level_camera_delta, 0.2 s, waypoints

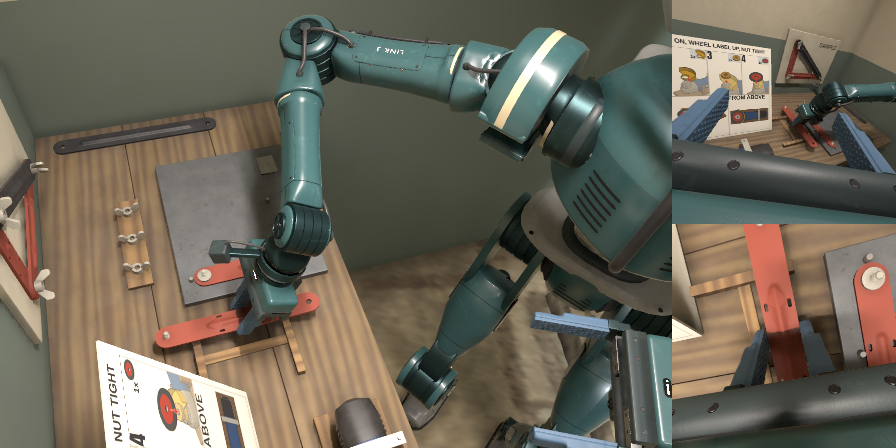R -67 818 425, -39 91 -13, -32 0 95, 34. L 257 541 228, -98 9 20, 19 -4 98, 110. Base. Camera 1679, 7 80 59, 100 -9 0

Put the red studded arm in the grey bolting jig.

R503469512500510500466 L500500500
